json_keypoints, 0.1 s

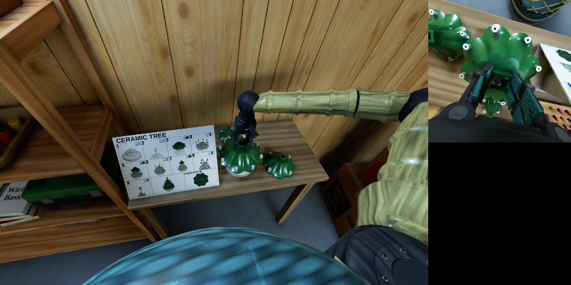R 630 -334 172, 0 0 -100, 21 98 0, 39. Base. Head -19 49. Camera 124 -26 847, 62 -21 -76, -32 -95 0
{"arm": {"points": [630.3, -333.4, 291.8, 624.2, -362.3, 171.8, 636.7, -305.0, 171.8]}, "base": [0.0, 0.0, 0.000], "head": [-0.328, 0.861]}

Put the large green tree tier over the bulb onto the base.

{"arm": {"points": [629.9, -332.8, 288.3, 624.9, -356.9, 168.4, 635.3, -309.2, 168.3]}, "head": [-0.325, 0.860]}
